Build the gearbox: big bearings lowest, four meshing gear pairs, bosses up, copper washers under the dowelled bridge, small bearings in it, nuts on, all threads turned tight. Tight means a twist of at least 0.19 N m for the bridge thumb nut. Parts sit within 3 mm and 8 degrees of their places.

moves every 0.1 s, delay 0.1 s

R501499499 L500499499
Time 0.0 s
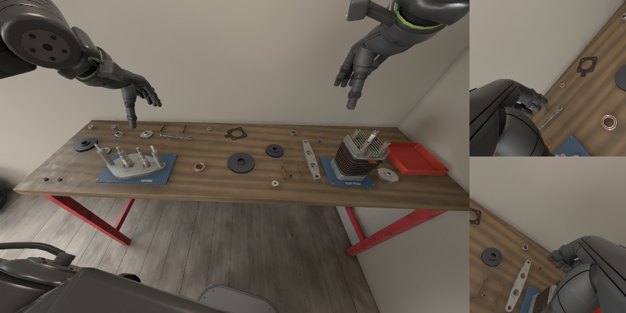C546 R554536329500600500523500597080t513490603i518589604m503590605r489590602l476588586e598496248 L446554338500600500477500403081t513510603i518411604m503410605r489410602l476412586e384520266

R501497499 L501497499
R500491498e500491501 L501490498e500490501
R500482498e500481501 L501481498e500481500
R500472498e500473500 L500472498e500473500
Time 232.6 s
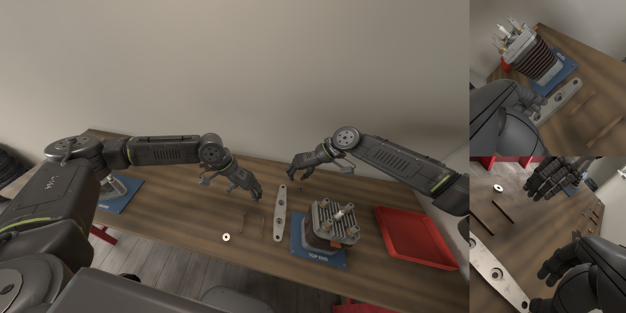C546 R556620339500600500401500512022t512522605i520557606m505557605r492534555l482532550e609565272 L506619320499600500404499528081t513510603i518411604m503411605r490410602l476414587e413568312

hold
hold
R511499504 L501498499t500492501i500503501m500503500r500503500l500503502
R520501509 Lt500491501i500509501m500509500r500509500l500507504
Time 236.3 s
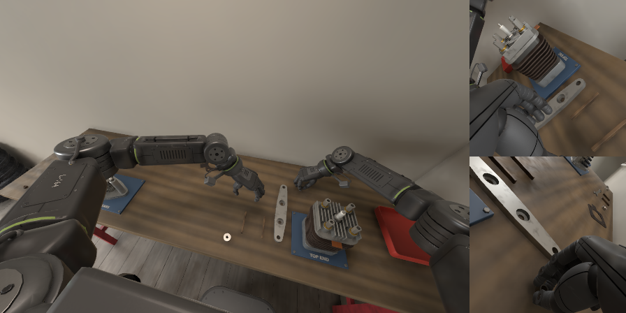C546 R571645346500600500401500512004t512531605i520546605m506549605r492533551l482533546e602578276 L511620321500600500404499528052t513493604i518428606m504428605r490427602l478431593e418569314

R500433499500509501500e521465490 L565523500t500498500m500502500l499495498
R500430498500510501500 L563529500t500497500i500501500m500501500l499497498
R500429498500510501500r500501499 L558536500t500493500i500504500m500503500l499498498
R500429497500510500500 L546541500t499500500i500502500m500501500e550522496
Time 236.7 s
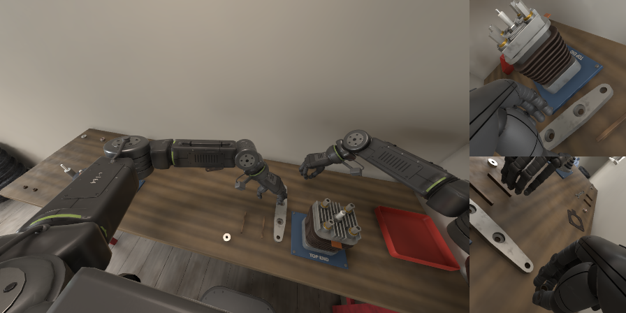C546 R570624346500600501402500522004t512531605i521546605m506549605r492534549l482534544e609567272 L532627321499600500404499528048t513490604i518429606m504430605r490430602l477430593e438575319

R500429498500511500500 L529541500i500501500l500499499e534522493
R500429498499512500500 L513532500t500504500e518516494
R500429498499512500500 L503519499t500502500l500499500e507510496
R499429498500512500500 L499507499500500499500
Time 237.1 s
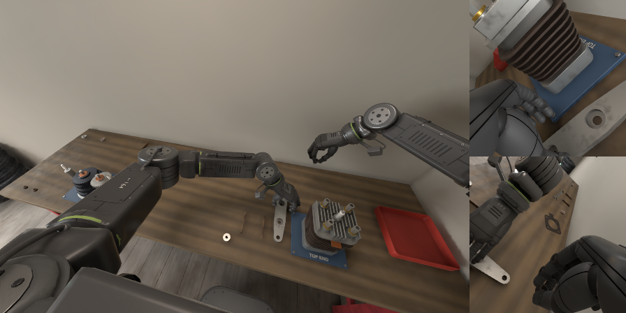C546 R571600345500600501406500534004t512531605i520546605m506549605r492535548l482534544e613556268 L544641322499600500404499528046t512489605i518431606m504431605r490430602l477429592e451582318

R501429498500512500500 L499501499500500499500
R502429497500513500500e499467497
R503429497500513500500e497462496
R504430496500513500500e495456495
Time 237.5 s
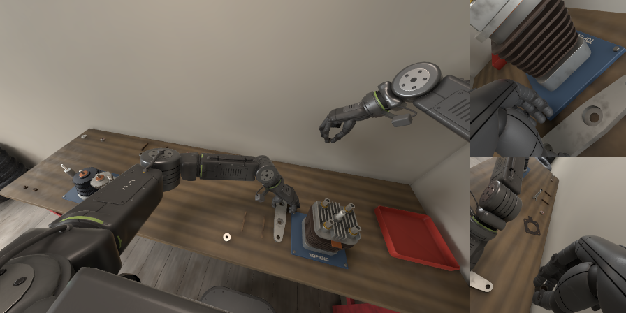C546 R572576345500600500412500547004t512531605i520546605m506549605r492535548l482534544e615546267 L544643322500600500404500528047t513490605i518431606m504431605r490430602l477429592e452583317

R507430494500513501500e495459492
R511453492500513500500
R515493491500513500500
R515534491500513500500
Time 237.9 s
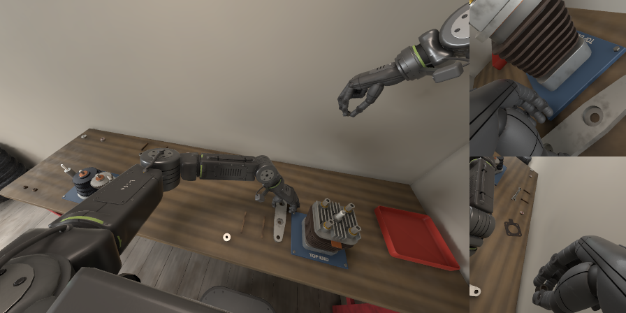C546 R574554344500600501420499560004t512531605i521546605m506549605r492535548l482534544e614533264 L544643322500600500404500528047t513490605i518431606m504431605r490430602l477429592e452583317

R513558493500512500500
R508567495500512500500e514523485
R504569496500511500500
R501569497500511500500
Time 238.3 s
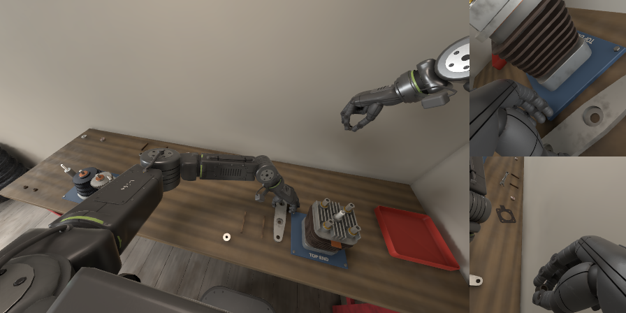C546 R579569342500600500430500572004t512531605i521546605m506549605r492535548l482534544e619539257 L544643322500600500404500528047t513490605i518431606m504431605r490430602l477429592e451583317

R500569498500511500500
R500569498500511500500
R500569498500510500500e501521502
R499563499501508500500e500516502
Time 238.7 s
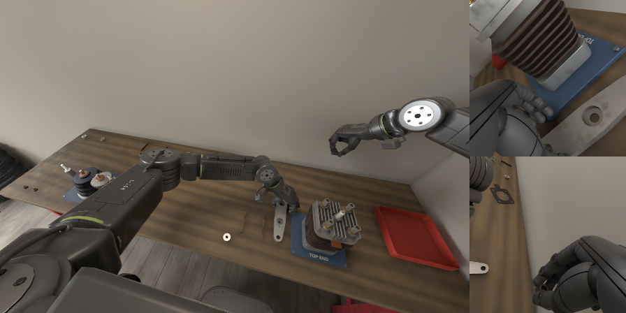C546 R580593341500600500440500580004t512531605i521546605m506549605r492535548l482534544e622546255 L544643322500600500404500528047t513490605i518431606m504431605r490430602l477429592e452583317

R498552499501507500500e498514506
R498536499
hold
hold
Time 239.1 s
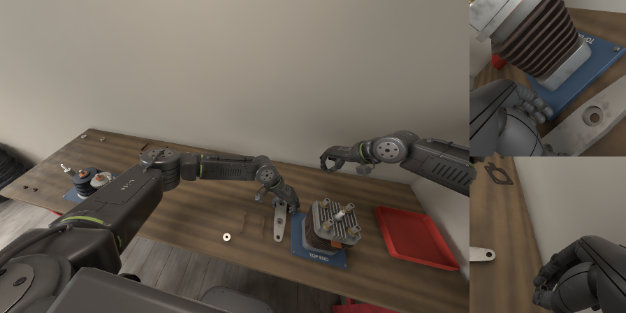C546 R580612341499600500447500585004t512531605i521546605m506549605r492535548l482534544e622551255 L544643322500600500404500528047t513490605i518431606m504431605r490430602l477429592e451583317

hold
R499499499
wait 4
L498500500
hold
hold
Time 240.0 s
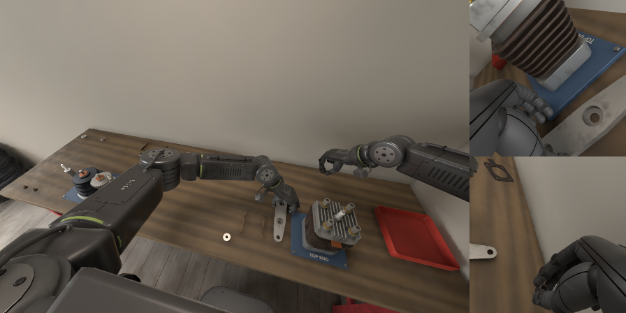C546 R580613341500600501448499585004t512531605i521546605m506549605r492535548l482534544e622552255 L544643322500600500404500528047t513490605i518431606m504431605r490430602l477429592e451583317

L499499499
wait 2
L498505499
L498511499
L498515499
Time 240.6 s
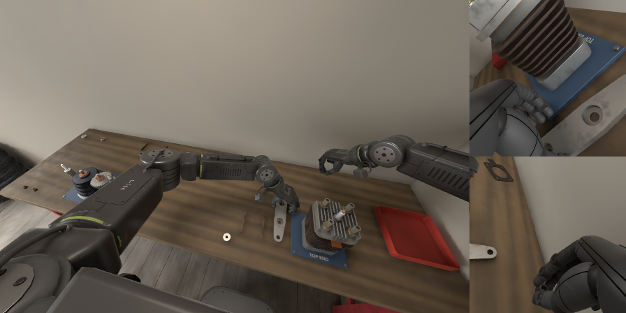C546 R580613341500600501448499585004t512531605i521546605m506549605r492535548l482534544e622552255 L544643322500600500404500528047t513490605i518431606m504431605r490430602l477429592e451583317

L499514499t500497500i500503500m500503500r500503500l500503500
L499510499t500495500i500505500m500505500r500505500l500505500
L499506499m500505500r500505500
Lt500496500i500505500m500505500r500505500l500504500
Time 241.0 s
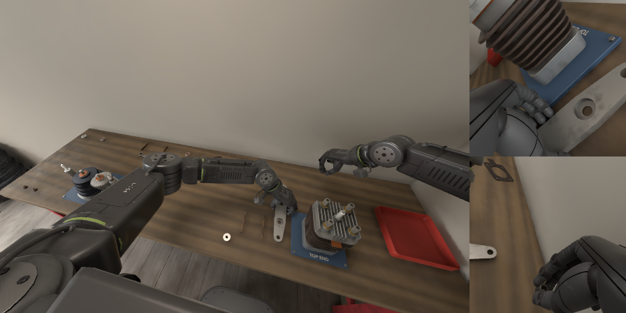C546 R580613341500600501448499585004t512531605i521546605m506549605r492535548l482534544e622552255 L544648322500600500404500528042t513488605i518433606m504433605r490432602l477432592e452586316

Lt500501500i500506500m500505500r500505500l500505500
Lm500501500r500505500l500505500
Lt500496499i500502499r500505500l500505500
Lt500489499i500503499m500501499r500501500
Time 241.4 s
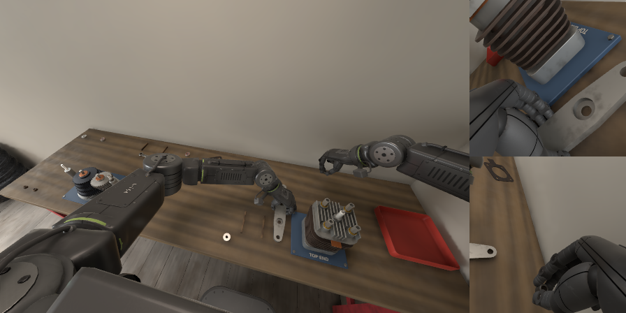C546 R580613341500600501448499585004t512531605i521546605m506549605r492535548l482534544e622552255 L544648322500600500404500528038t513488605i518438606m504437606r490438602l477437592e452586316

Lt501485498i500504499m500502499
Lt501487498r500501499
Lt501487498i500506499m500504499l500501500
Lt500488498
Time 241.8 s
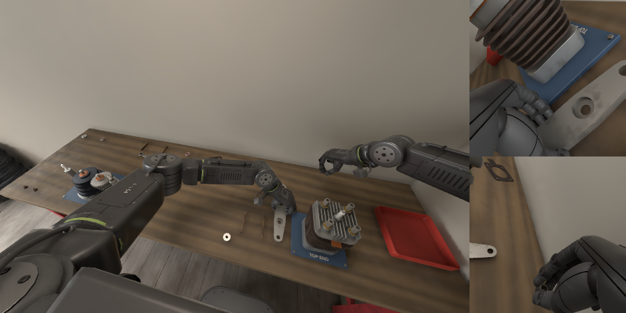C546 R580613341500600501448499585004t512531605i521546605m506549605r492535548l482534544e622552255 L544649322500600500404500528036t513485604i518437605m504437605r490437603l477440592e452586316

hold
L499495499r500501500
L499487499500499500500
L496475501500495500500
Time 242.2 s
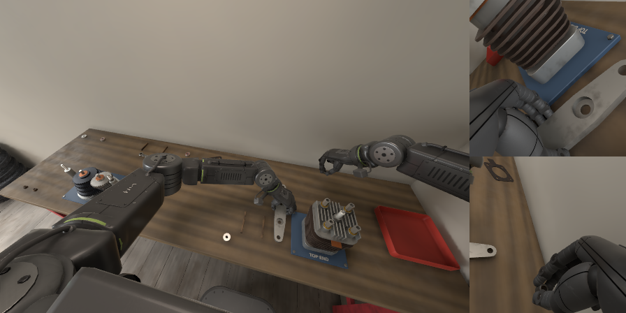C546 R580613341500600501448499585004t512531605i521546605m506549605r492535548l482534544e622552255 L544648322500600500404500528036t513485604i518437605m504437605r490437602l476441592e452586316

L490463503500488500500
L481459506500482500500e472475509
L473461509500478499500
L468467512500477499500
